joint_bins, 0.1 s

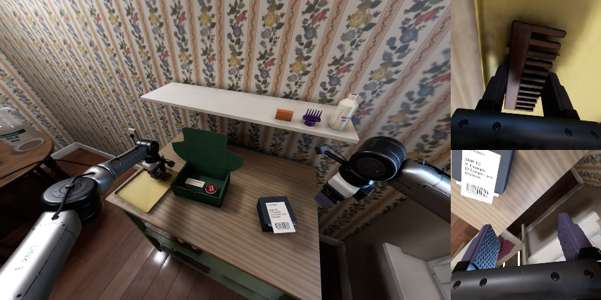R joints 94 44 -82 98 89 -92 5, 569 -218 244, 15 5 -99, 74 -66 8, 80. L joints 80 40 -98 37 97 -75 -103, 656 497 24, 0 1 -100, -98 19 0, 48. Torso joints 356. Base. Camera 242 22 634, 73 19 -65, 26 -97 0

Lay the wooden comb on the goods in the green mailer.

128 128 128 128 128 128 128 217 130 130 128 131 127 126 130 113 128 128 128 128
